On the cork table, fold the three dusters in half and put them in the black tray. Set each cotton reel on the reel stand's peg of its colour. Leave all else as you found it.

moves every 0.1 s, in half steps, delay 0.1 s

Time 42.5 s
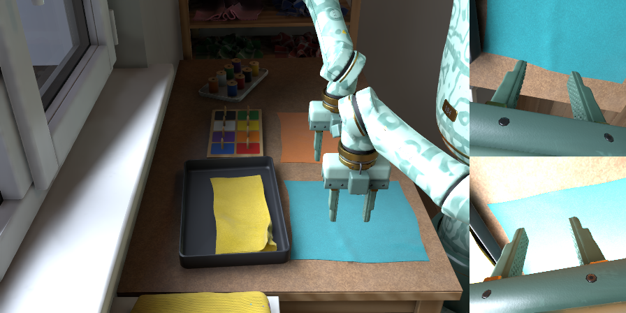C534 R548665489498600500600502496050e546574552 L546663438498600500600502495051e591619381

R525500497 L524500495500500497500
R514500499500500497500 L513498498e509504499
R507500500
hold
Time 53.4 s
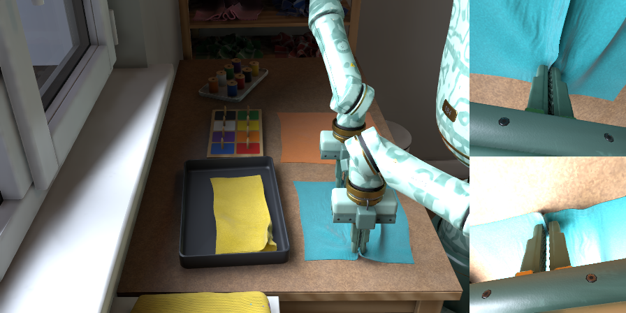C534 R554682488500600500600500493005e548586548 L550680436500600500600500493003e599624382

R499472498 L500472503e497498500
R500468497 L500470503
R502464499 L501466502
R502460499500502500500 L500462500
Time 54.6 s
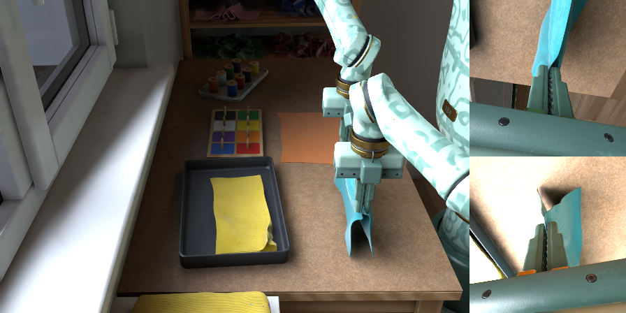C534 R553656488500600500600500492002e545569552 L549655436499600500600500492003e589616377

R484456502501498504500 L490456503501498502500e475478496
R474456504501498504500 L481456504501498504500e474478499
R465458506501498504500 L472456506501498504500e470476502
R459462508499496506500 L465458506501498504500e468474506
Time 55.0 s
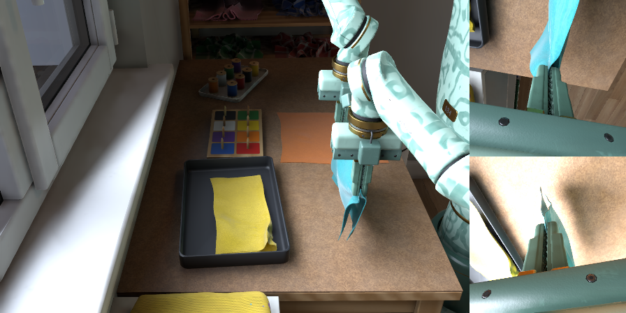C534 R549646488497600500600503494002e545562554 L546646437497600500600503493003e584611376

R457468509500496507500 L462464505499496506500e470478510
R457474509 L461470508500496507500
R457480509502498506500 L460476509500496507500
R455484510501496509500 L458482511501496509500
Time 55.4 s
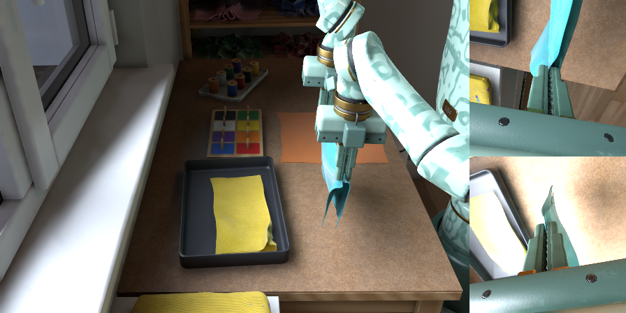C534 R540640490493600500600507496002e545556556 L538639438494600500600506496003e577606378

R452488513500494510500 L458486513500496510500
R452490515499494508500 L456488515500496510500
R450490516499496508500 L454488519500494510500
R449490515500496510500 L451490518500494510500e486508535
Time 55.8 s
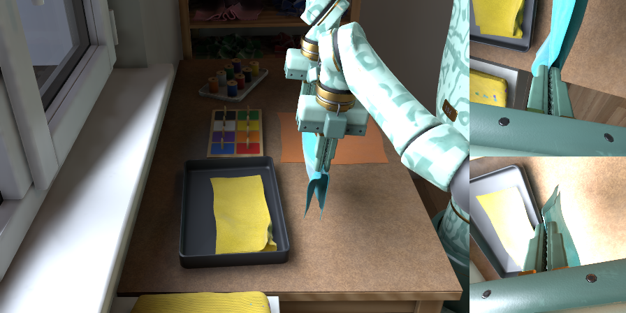C534 R530638493487599500599513500002e546553558 L529636441488599500599512499003e573604382

R448492513501494509500 L450492516500494510500
R449494512501494509500 L449494512500496510500
R450494509499496508500 L450496509500496510500
R449496508499496508500 L452498505500498510500
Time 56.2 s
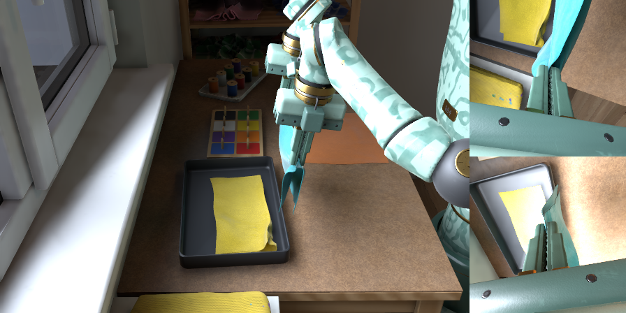C534 R519636495481598500598519503002e547552560 L518634444482598499598518503003e570605389

R448498503500498507500 L451500501500498510500
R450500499500500510500 L452500498500500510500e496510525
R449500498500500510500 L450500496500500510500
R449500498500500510500 L450502496500500510500
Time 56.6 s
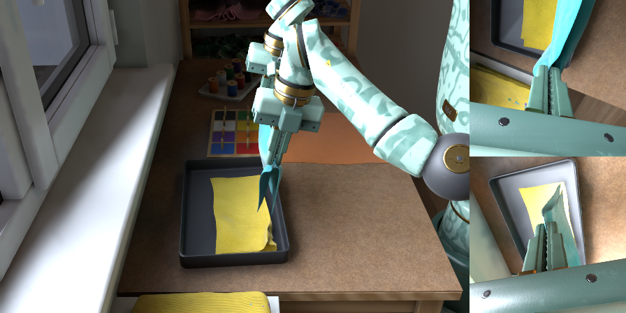C534 R508636496476597499597524504002e546553559 L508634444476597499597524504003e568606395

R448500496499500508500 L449502498500500510500
R448502496499500508500 L450504496500500510500
R449504498500500510500 L450502496498500511500
R449504498501498512500 L449502495499500513500
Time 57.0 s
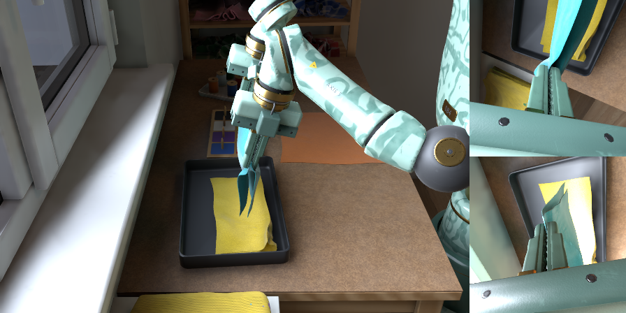C534 R496637495471596498595529504002e545555555 L497635444470595499595530504003e566606399

R447504499499500513500 L448504496499502513500
R446504497499500513500 L449506498501500514500
R449508498499500513500 L450508499501500514500
R450508499499500513500 L453510497499500513500
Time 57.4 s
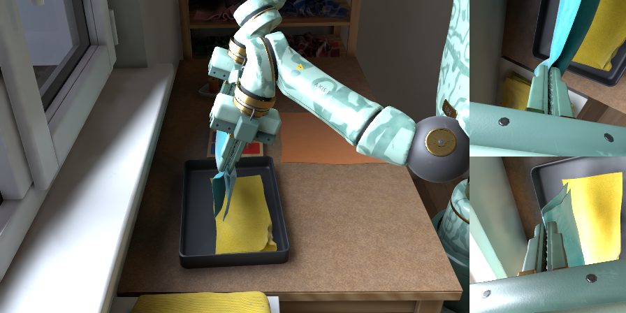C534 R485638494463593498593537504002e544559551 L486637443462593498593538504003e564604402

R457510499499500513500 L459510498499500513500
R463510497499500513500 L466512498499500513500
R472514498500500510500 L473514497500502510500
R477516499500500507500 L478514496500502507500
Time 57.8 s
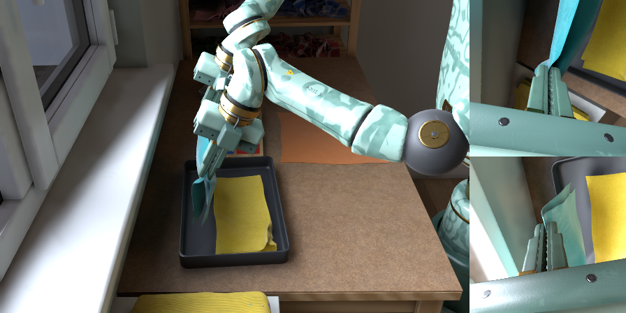C534 R476641494455589498589545504002e544563547 L478639443455589498589545504003e562602404

R480516500500500507500 L482516499499500506500
R483518500499500506500 L484518499499500506500
R487518499499500506500 L488518501499500506500
R490516500 L492516499
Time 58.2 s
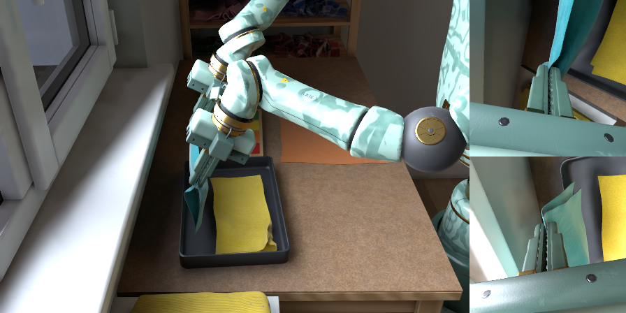C534 R472645494452588498588548504002e544567544 L474643443452588498588548503003e562602405

R493512500501500504500 L494512499501500504500
R496510501 L494508499
R499506498 L497504500
hold
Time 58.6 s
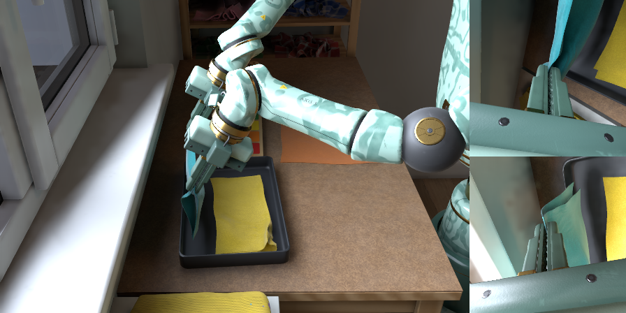C534 R470648494450587498586550504002e544570543 L472646443450587498587550504003e562602406

R500498500
hold
hold
hold
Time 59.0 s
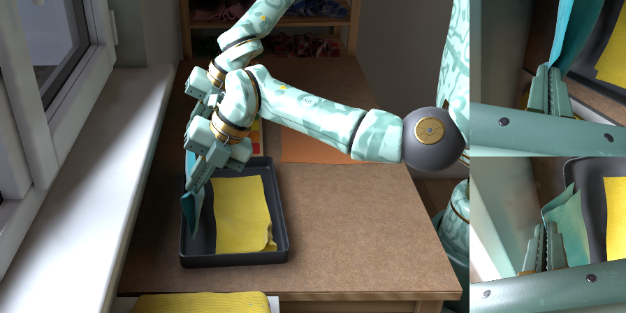C534 R470648494450587498586550504002e544570543 L472646443450587498587550504003e562602406

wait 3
R503502500 L506502501
R506504501 L507506500
R510508500499500498500 L510510500499500498500
R513512501 L513512501
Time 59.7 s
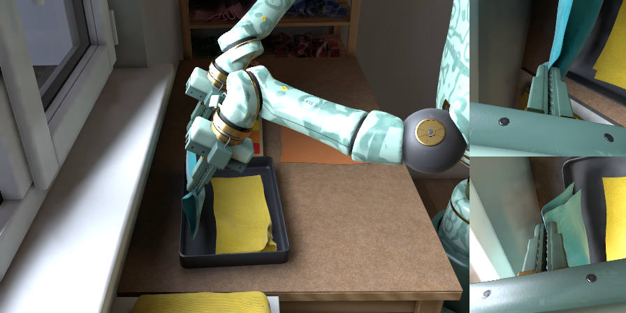C534 R470648494450587498586550504002e544570543 L473647443450587498587550504003e562603406

R517516500500500497500 L517514503500500497500
R520518500500500497500 L520518500500500497500
R521518502500500497500 L521518502500500497500
R521520502499500496500 L523520501499500496500
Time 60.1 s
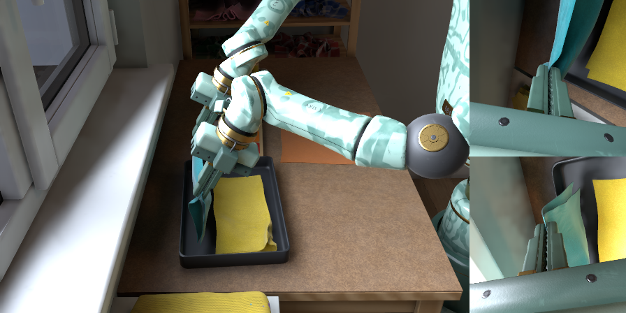C534 R474652494452587498587548504002e544571544 L476650443452588498588548504003e564605405

R523520501499500496500 L523520501499500496500
R523520501501500494500 L523520501499500496500
R526520501 L526520501502500496500
R526518501500500497500 L526518501502500496500
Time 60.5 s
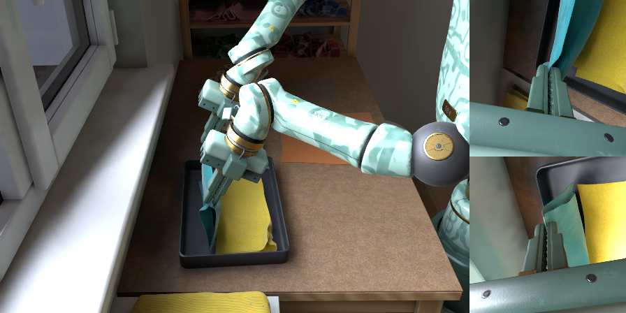C534 R478656494455589498589545504002e544573545 L480654443454589498589546503003e566608404

R524518502499500496500 L523518501499500496500
R523518501501500494500 L524520502499500496500
R523520501501500494500 L524518502499500496500
R524520500 L523518501501500494500
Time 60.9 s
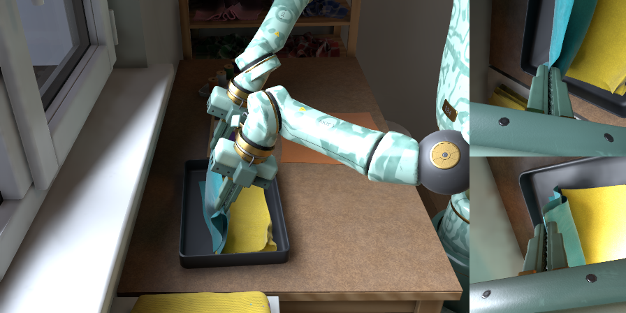C534 R483660495457590498590543504002e545574546 L485659443457590498590543504003e569610403

R524520502499500496500 L524520500
R524520502499500496500 L523520501500500497500
R523518501499500496500 L524520502499500496500
R523518501502500496500 L524520502501500494500
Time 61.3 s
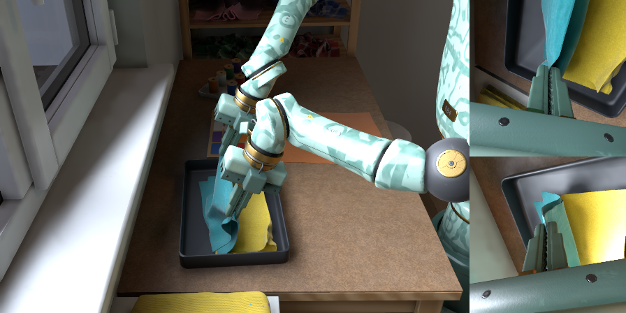C534 R488665495460592498592540504002e545576547 L490663443460592498592540504003e571613401

R523520501501500494500 L523518501501500494500
R524522500 L524518500
R524520502499500496500 L524520502499500496500
R523520501499500496500 L523520501499500496500
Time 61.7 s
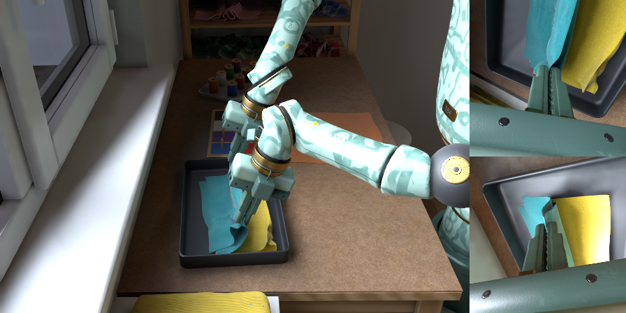C534 R493669495463593498593537504002e546578547 L495667444463593498593537504003e573615401

R521520502501500494500 L523522501501500494500
R521522502501500494500 L523522501501500494500
R520522500500500493500 L520520500500500493500
R520520500500500493500 L518520501500500493500
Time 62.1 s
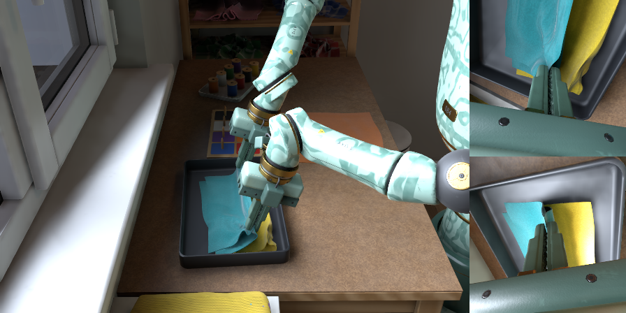C534 R497674495467594498594533504002e546580548 L500672444467594499594533504003e576617400

R517518500501500494500 L517520500500500493500
R514516499501500494500 L514516499501500494500
R510512500501500494500 L510510500
R506506501 L507506500500500497500
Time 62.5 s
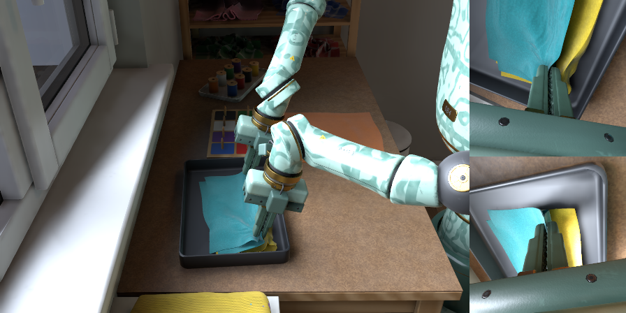C534 R501678495471596499596529504002e547583547 L503676444471596499596529504003e577618401

R504502502 L506504501
hold
hold
L500498500
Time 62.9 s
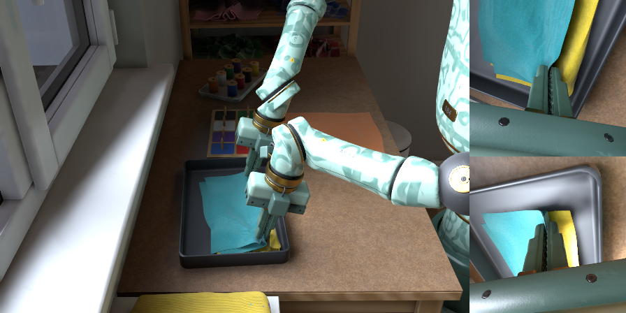C534 R502679495472596499596528504002e547583547 L504677444473596499596527504003e577618401

R500500500500500500526 L500498500500500500525
hold
hold
hold
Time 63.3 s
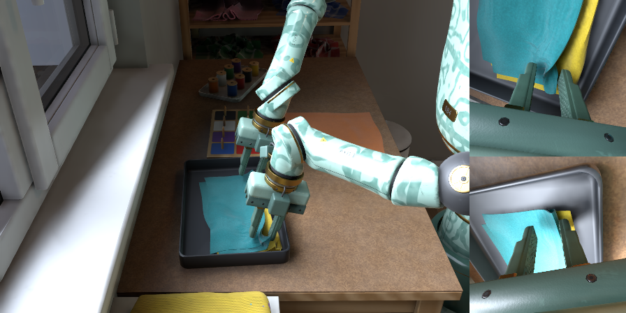C534 R501679495472596499596528504028e547583547 L504677444473596499596527504028e577618401

L500498500
R503494500 L500494500
R503488500500500497500 L500488500499500498500
R501480502499500496500 L503480500499500496500
R502476499499500496500 L504474502501500494500
R504470499501500494500 L506468501501500494500
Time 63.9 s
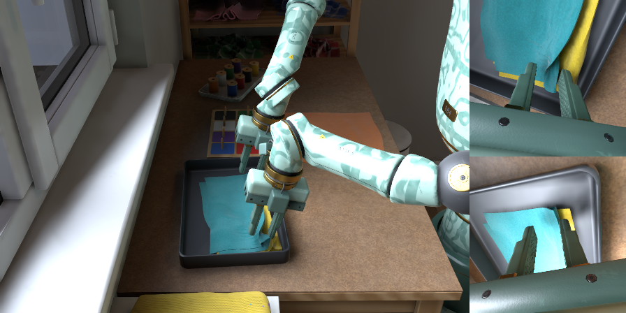C534 R502677495474596499596526504028e547582548 L504675444474597498596526504028e576618401

R507464500500500493500 L507462500500500493500
R510456500500500493500 L510454500500500490500
R513454501501500492500 L513454501500500490500
R516466501500498490500 L516470501501498492500
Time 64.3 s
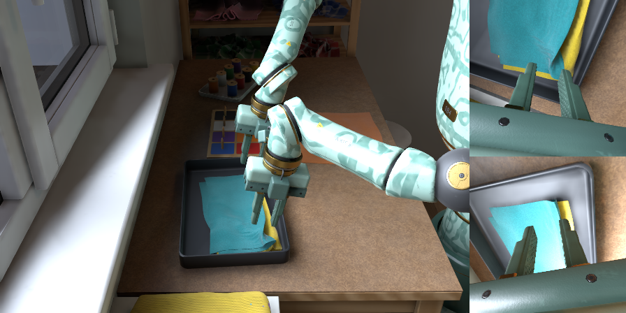C534 R503669495478598499597522504028e546577550 L505667444479598499598521504028e575616400

R516482501500498490500 L520488503501496492500
R519494506501498492500 L522498506500496493500
R520498510501498494500 L524500512500498493500
R523500515501496494500 L527500517500498493500
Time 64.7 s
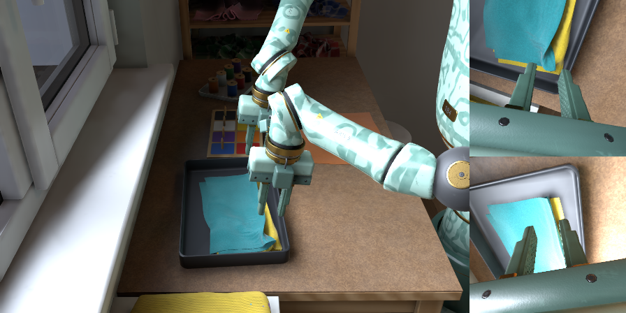C534 R506665496485599499599515506028e545573551 L509663445484599499599516506028e574616400

R524500520501496494522 L530500520501496494522
R526500523501496494500 L532500524501496494500
R530500528501498494500 L533498528501496494500
R534500530500498493500 L536498533501498494500
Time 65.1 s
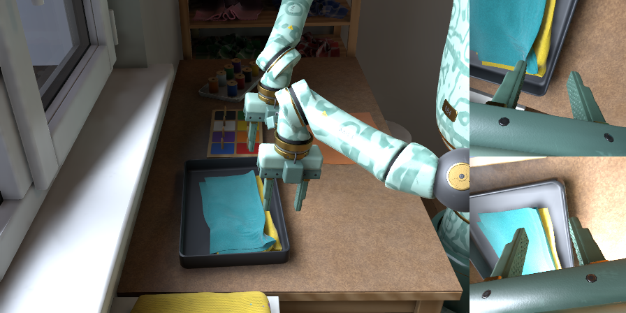C534 R511665500488599499599512508050e546572556 L515663449489599499599511508050e575617401

R535500534500496493500 L540500535501498494500
R537500540501496494500 L544500540500496493500
R538500542501496494500 L546500543500496493500
R540500545501498494500e513486538 L547500545501496494500
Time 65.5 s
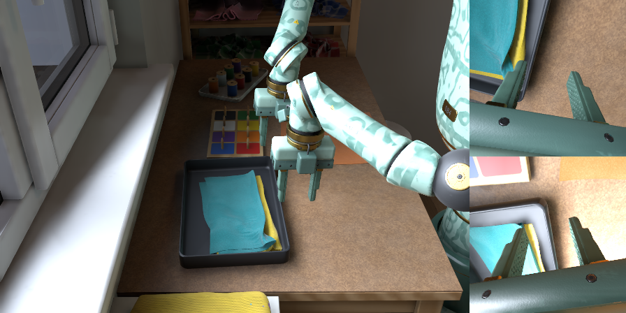C534 R518665507493600499599507511050e548571563 L523663456493600499599507510050e577619405

R541500547501498494500 L549500546501498494500
R539500543501496494500 L546498543501498494500
R537500540501496494500 L542498541501498494500
R531500536501498494500 L537500537
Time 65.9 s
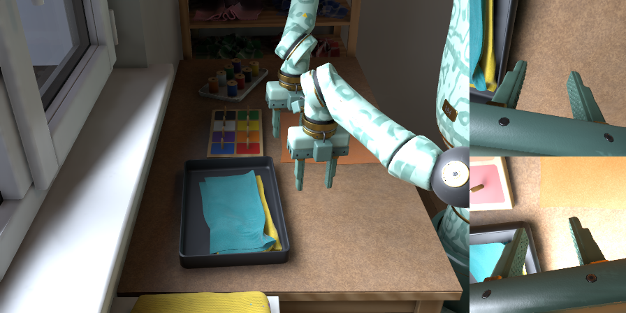C534 R526665517496600499599504513050e551568572 L533663465497600500599503512050e578621409

R528500532 L532500531500498497500
R522500524500500497500 L525500524500498497500
R516500518500498497500 L517500517500498497500
R509500509 L510500507
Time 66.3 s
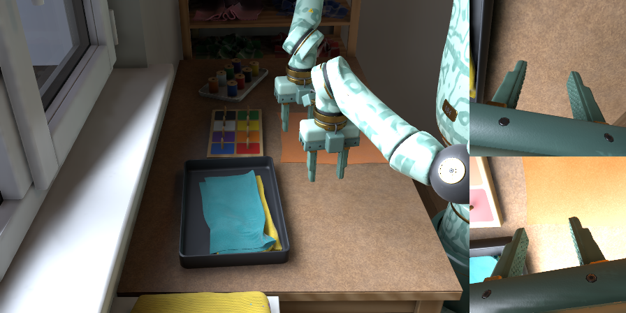C534 R532665523499600500599501514050e555567578 L539663472499600500599501514050e580622413

hold
hold
R500498500 L500498500
hold
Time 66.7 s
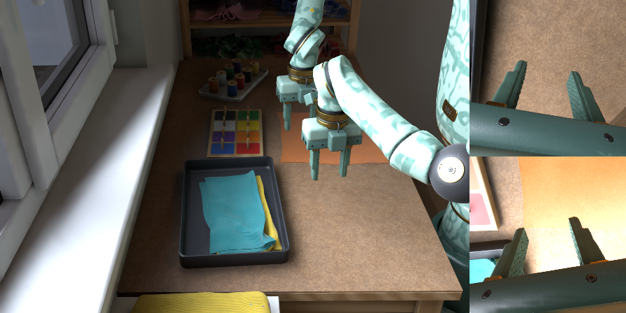C534 R533665524500600500599500515050e555567579 L541663473500600500599500514050e580623413

B498495495
B494486486
B490476477
B487468470
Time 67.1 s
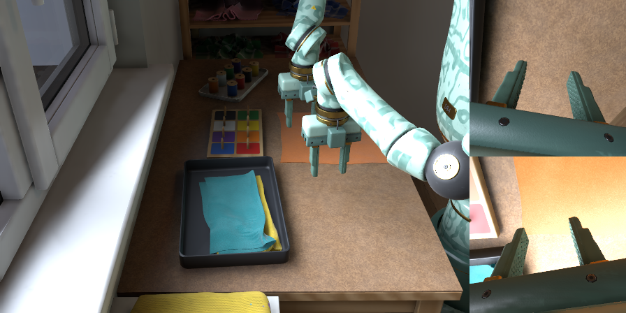C534 R535665530500600500599500512050e558567583 L542663479500600501599500512050e579622417

B485463465
B484462463
B485463464
L502500499 B487467468
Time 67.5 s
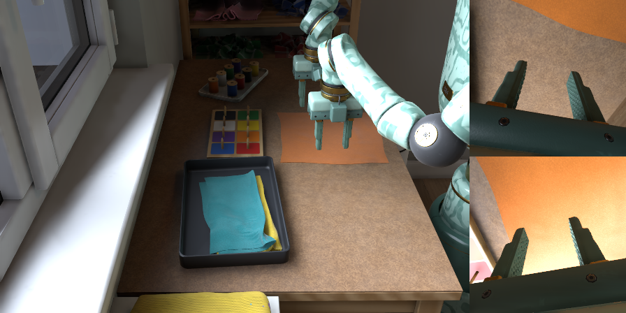C534 R547665557500600500600500502050e574567605 L548663505500600500600500502050e579622437

B489474474
B493483483
hold
hold
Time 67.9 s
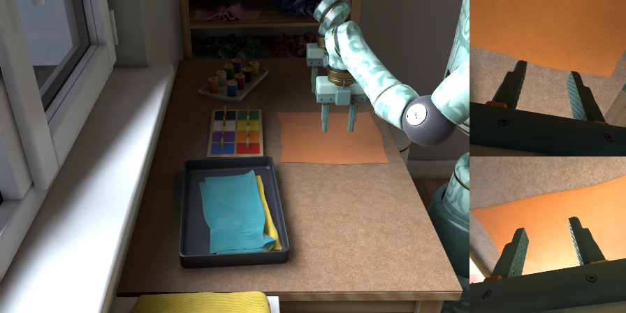C534 R557665573500600500600500495050e588567621 L554663521500600500600500495050e581622454

hold
hold
hold
R501504502 L501504502
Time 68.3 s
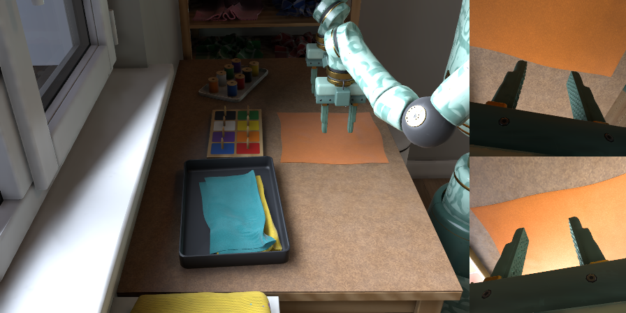C534 R556665572500600500600500496050e588567621 L554663520500600500600500495050e581622454

R499508498 L499508498
R502514499 L499514498
R503518500 L500518500
R503522500 L501522502500502500500
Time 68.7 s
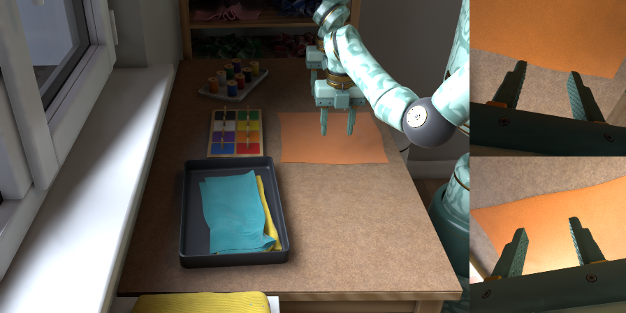C534 R556667572500600500600500496050e588568621 L553666520500600500600500495050e581623454

R500526500500502500500 L500526500
R500530500 L499532498
R502532499 L499534498
R503534500 L500534500501502502500
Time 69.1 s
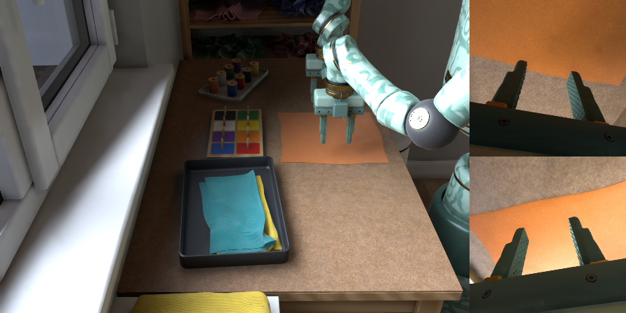C534 R556673572500600500600500495050e587572619 L553672520500600500600500494050e583624454

R503534500 L500534500
R500532500500502500500 L500532500
R500528500 L500528500
R501524502 L500524500
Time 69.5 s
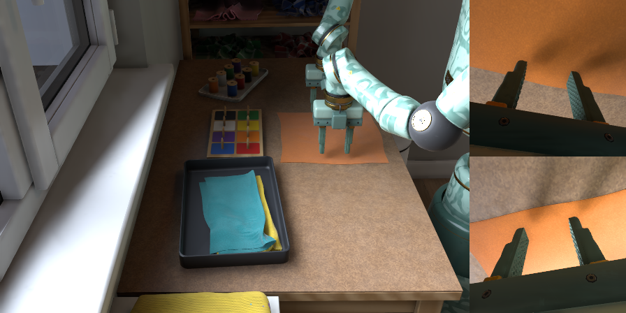C534 R556681572500600500600500494050e587577618 L553679520500600500600500494050e584625454

R501520502 L500520500500502500500
R502516499 L499516498
R500510500 L499510498
R502508499 L499508498
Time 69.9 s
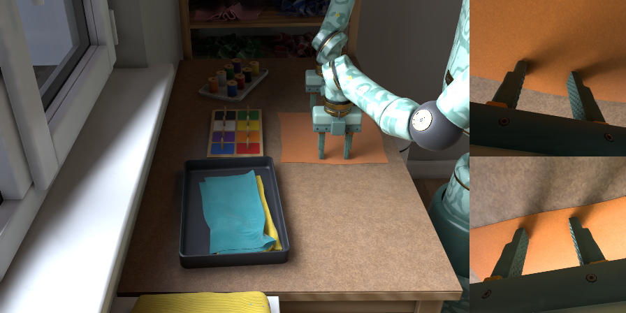C534 R557684572500600500600500494050e587580616 L553682520500600500600500493050e585625455

hold
hold
R502508499498500501490 L499508498500500500492
R502508499498500501490
hold
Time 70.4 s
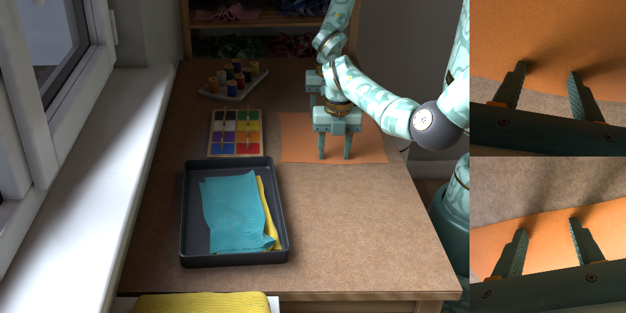C534 R557684572500600500600500494043e587580616 L553682520500600500600500493043e585625455

hold
R497508500501500502494 L499508498500500500492
hold
hold
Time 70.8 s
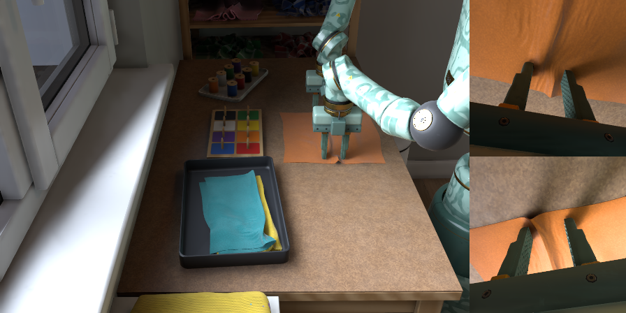C534 R557684572500600500600500494036e587580616 L553682520500600500600500492035e585625455

hold
R498508501498500501492 L499508498500498500493
hold
hold
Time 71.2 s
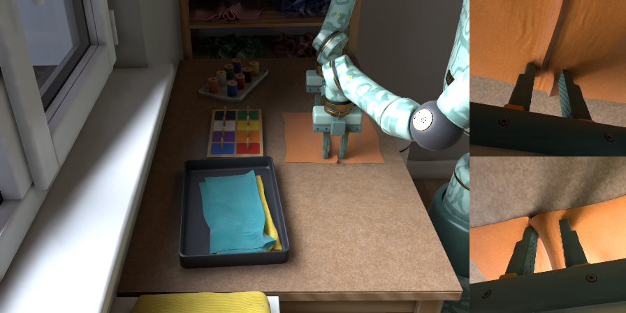C534 R557684572500600500600500494028e587580616 L553682520500600500600500493029e585625455

hold
R498508501498500501492 L500508497500500500492
hold
hold
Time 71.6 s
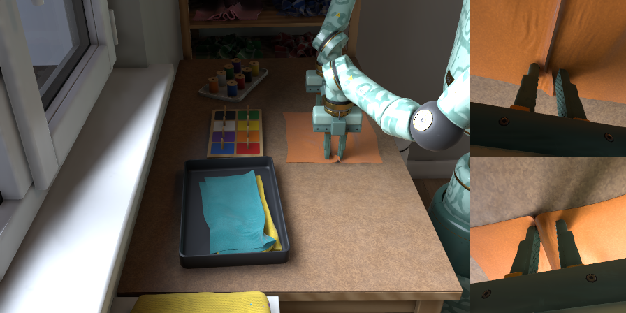C534 R557684572500600500600500494021e587580616 L553682520499600501600501493021e585625455

hold
R498508501501500502493 L499508498499500498492
hold
hold
hold
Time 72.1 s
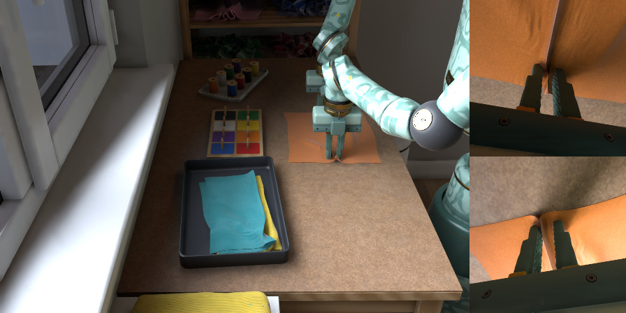C534 R557684572500600500600500494015e587580616 L553682521500600500600500493014e585625455

R498508501500500500492 L500508497500500500495
R498508501500500500492
R500508503500500500504
hold
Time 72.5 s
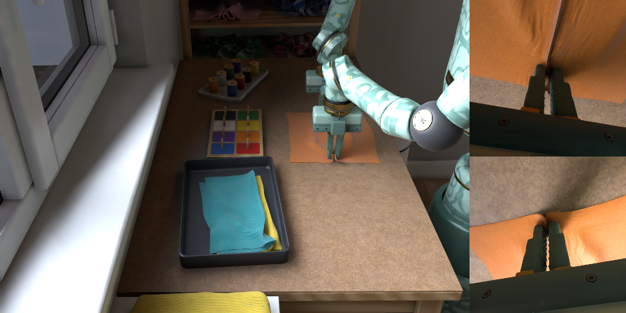C534 R557684572500600500600500494005e587580616 L553682521500600501600500493008e585625455

R501508502500502500495 L500508497499500498495
hold
hold
hold
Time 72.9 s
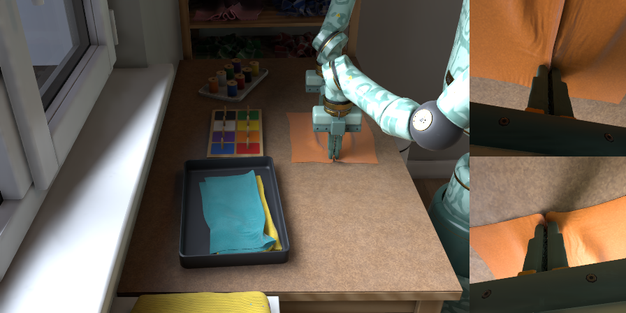C534 R556684572500600500600500493003e587580616 L553682521500600501600500493003e585625455

hold
L499508496498500501500
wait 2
R501502502 L500504497
R501496502 L500496497
R501488502 L500488497
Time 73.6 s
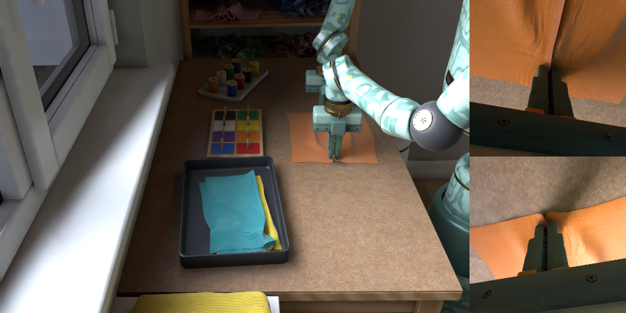C534 R556684572500600500600500493003e587580616 L553682521499600501600501493003e585625455

R502478499500500500490 L500478497
R502470499 L500470500
R500466500 L501464502
R502460499 L501460502
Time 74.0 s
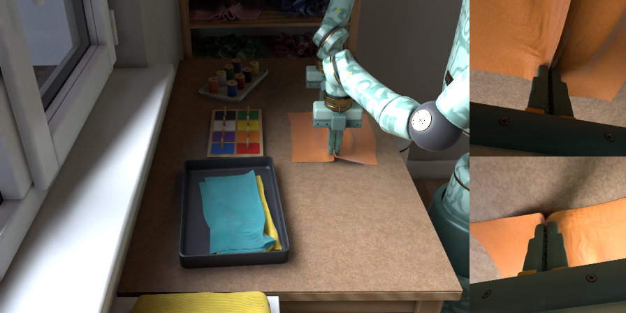C534 R556680572500600500600501493002e587577618 L553678520499600500600501493003e584625454

R500456497 L501456502
R500454497 L500452500
R500454497 L500450500
R500454497 L500452500
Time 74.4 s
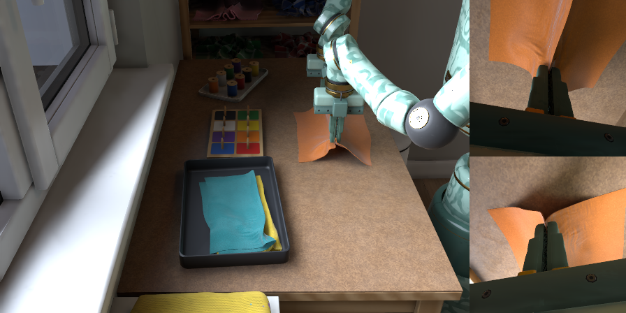C534 R556671572499600500600501493002e588571620 L553669521499600500600501492003e582624454

R499454498 L500452500499498498500
R500454500 L499452498
R500454497 L499452496
R500456497 L499456496
